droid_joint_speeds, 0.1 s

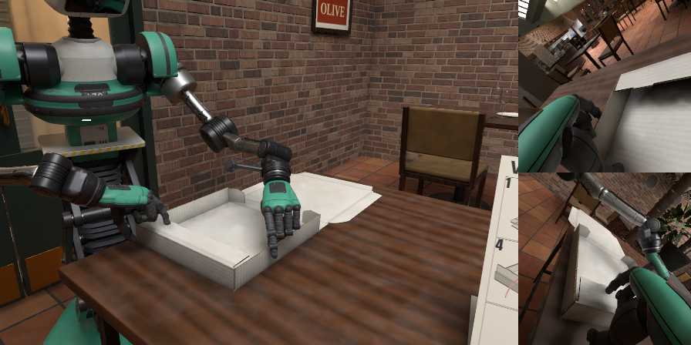R joints 47 27 -45 84 90 -64 -60, 499 1 827, 2 31 -95, 2 95 31, 37, tips 16 13 124, 13 90 125, 5 40 64, -10 38 59, -21 38 54. L joints 44 23 -20 66 55 -49 -33, 681 200 809, 25 -14 -96, -81 51 -29, 47, tips 15 -5 124, 15 -91 126, 6 -44 74, -10 -40 66, -21 -39 59. Torso joints 238. Base. Camera 1228 -199 1182, -79 53 -30, 56 83 0

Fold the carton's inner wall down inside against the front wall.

[-0.02, -0.04, -0.01, -0.09, 0.00, 0.02, -0.08, 0.78, 0.000, 0.000, 0.000, 0.000, 0.000, 0.000, 0.000, 0.000, 0.000, 0.000, 0.000, 0.000, 0.000, 0.000, 0.000, 0.01, 0.00, 0.00, -0.01, 0.01, 0.00, -0.01, 0.42, 0.000, 0.000, 0.000, 0.000, 0.000, 0.000, 0.000, 0.000, 0.000, 0.000, 0.000, 0.000, 0.000, 0.000, 0.000, 0.000, 0.000, 0.000, 0.00]
